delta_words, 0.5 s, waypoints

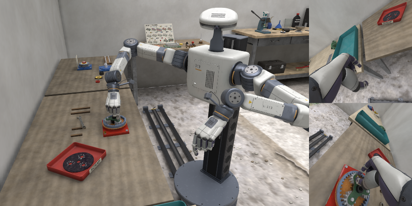R -207 622 1112, 0 100 0, 10 0 -100, 0, tips 16 35 124, 16 58 126, 7 44 67, -10 42 59, -21 40 54. L 180 542 714, 0 100 0, 84 0 54, 32, tips 15 -14 124, 15 -79 126, 6 -43 74, -9 -40 66, -21 -39 60. Base. Camera 705, 0 44 90, 100 1 0

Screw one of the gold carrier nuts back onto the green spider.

R left 1 up 4 away 1 tipaway 1 ccw 34 open 4t500497500i500503500m500500500r501499501l500500500 L left 1 open 1t500501500i500500500m500500500r500500500l500500500 B500500500
